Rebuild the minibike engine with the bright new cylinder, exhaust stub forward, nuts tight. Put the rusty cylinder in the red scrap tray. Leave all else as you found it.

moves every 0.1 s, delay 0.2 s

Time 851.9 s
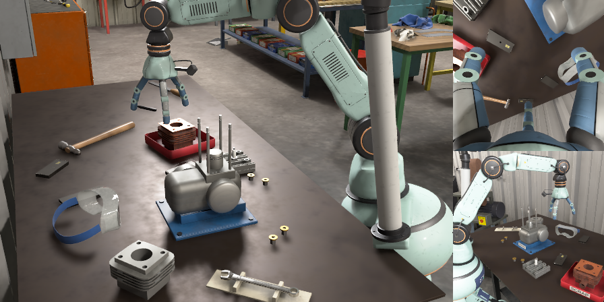C525 R454617578499600501429500430142t500418646i571541646m429541647e541552570

R500484449499497500500
R500492448500497500500
R499501447500497500500
R500511448499497500500
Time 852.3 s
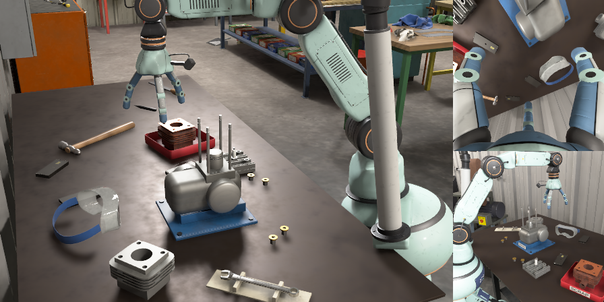C525 R454608553499600501433500426142t500418646i571541646m429541647e540552561

R500519451499497500500
R500525452499497500500
R499527453499497500500
R500527453500497500500
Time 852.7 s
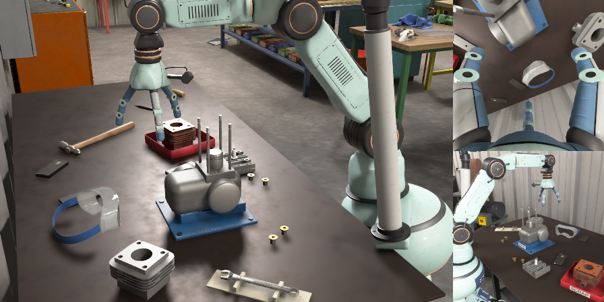C525 R453612534499600501435500424142t500418646i571541646m429541647e538554555

R500527454500497500500
R500527453499497500500
R500527453499497500500
R500527453
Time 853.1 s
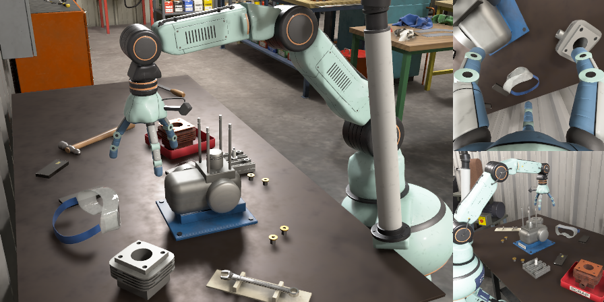C525 R453626510499600501439501420142t500418646i571541646m429541647e532561543

R500527453500498500500
R500527454500497500500
R500528454499496500500
R500529458499497500500
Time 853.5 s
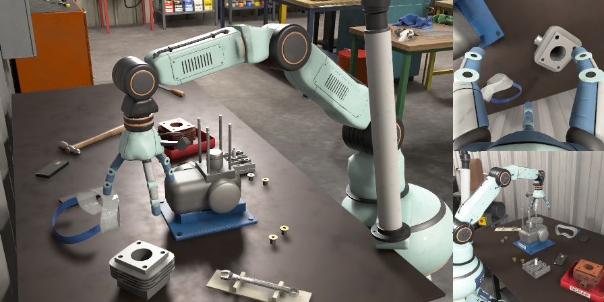C525 R453636492500600501442501419142t500418646i571541646m429541647e528568534

R500528467499498501500
R499525481499498501500
R500519493
R500510500500499500500
